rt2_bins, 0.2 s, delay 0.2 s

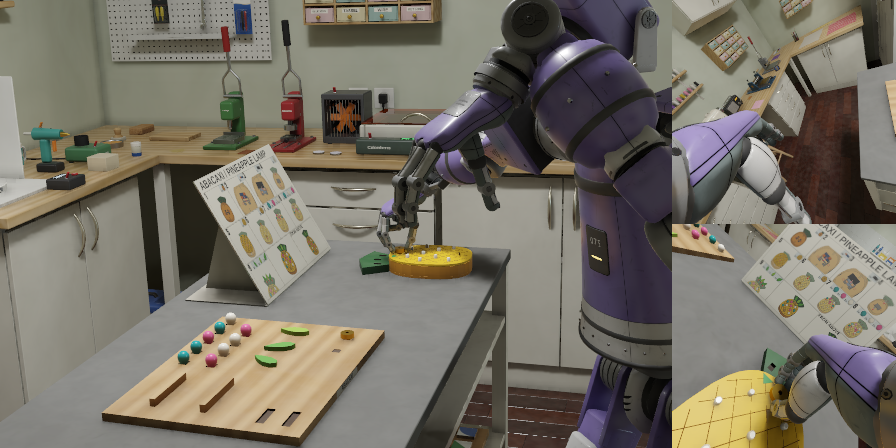R 18 -782 915, -1 0 -100, 92 -39 -1, 20, tips 15 27 124, 24 62 126, 6 62 126, -10 40 66. L 427 234 1281, 0 0 -100, -100 0 0, 96, tips 15 12 123, 21 -106 124, 4 -106 125, -13 -107 122. Base. Camera 954 1235 1569, -35 -90 -26, -93 37 -4

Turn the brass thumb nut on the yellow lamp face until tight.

0 128 129 126 128 128 77 252 128 128 128 128 127 127 128 127 127 128 128 126 128 128 128 128 128 128 0 128 128 128 128 128 128 128 128 128 128 128 128 128 128 128
